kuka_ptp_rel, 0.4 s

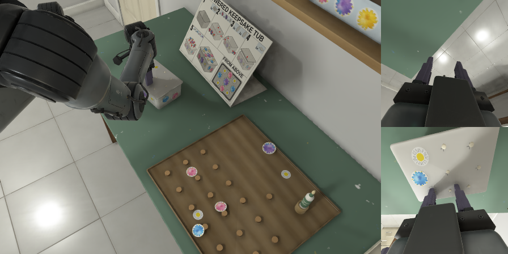R joints 25 -7 -18 61 -31 -86 75, 525 -47 98, 0 0 -100, -41 -91 0, 48. L joints 11 13 -27 94 63 -108 -128, 447 223 155, 1 0 -100, -100 4 -1, 56. Torso joints 607. Base. Camera -177 -557 923, 54 24 -81, 39 -92 -1

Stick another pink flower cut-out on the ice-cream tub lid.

R: PTP_REL {A1 -15.15, A2 8.61, A3 -3.16, A4 26.43, A5 7.09, A6 -0.01, A7 13.62}
L: PTP_REL {A1 -0.07, A2 -0.01, A3 -0.06, A4 0.05, A5 0.03, A6 0.01, A7 0.04}
